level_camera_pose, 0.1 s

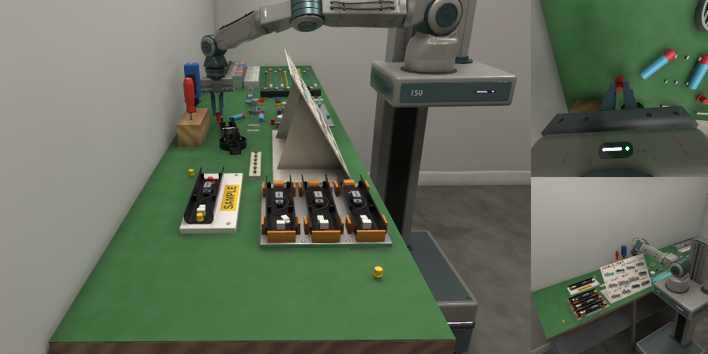R -173 404 1488, 0 100 0, 98 0 17, 12. Base. Camera 446, -1 40 91, 100 1 0
R457601622500600500598500517012 B500500500

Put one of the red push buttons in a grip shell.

R457597622500600500598500517000
